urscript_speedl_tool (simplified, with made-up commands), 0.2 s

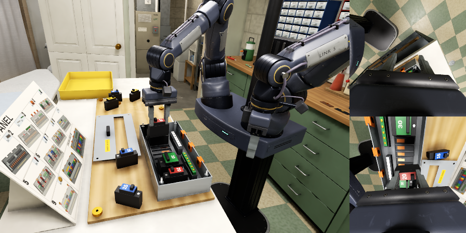R -36 371 688, 0 100 0, -92 0 -39, 43. L 243 349 519, 0 100 -1, -42 -1 -91, 60. Base. Camera 532, 3 45 89, 100 -6 0

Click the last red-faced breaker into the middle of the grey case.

right: speedl(in_tool([0.103, -0.037, 0.140, 0.00, 0.00, 0.35]), a=5)
right: rq_move(178)
left: speedl(in_tool([0.002, 0.000, 0.000, 0.00, 0.00, 0.00]), a=5)
left: rq_move(116)
set_base([0.000, 0.000, 0.00])
